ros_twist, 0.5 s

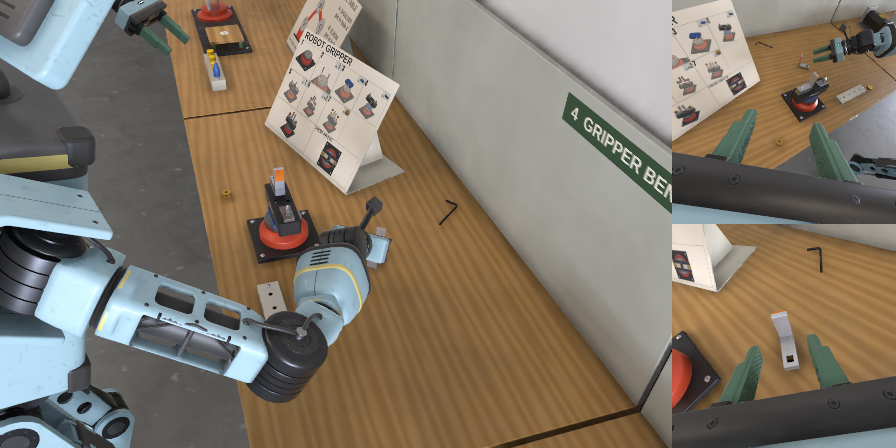R 640 -139 84, 68 46 -57, 55 -83 -1, 50. L 466 393 370, 44 -69 -57, -84 -54 0, 60. Base. Camera 12 -927 938, 44 64 -63, 83 -56 1

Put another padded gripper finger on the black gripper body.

right_twist: {linear: {x: 0.056, y: 0.038, z: -0.105}, angular: {x: 0.00, y: 0.00, z: 0.00}}
right_gripper: {position: 0.050}
left_twist: {linear: {x: 0.000, y: 0.000, z: 0.000}, angular: {x: 0.00, y: 0.00, z: 0.00}}
left_gripper: {position: 0.060}
cmd_vel: {linear: {x: 0.000, y: 0.000}, angular: {z: 0.000}}
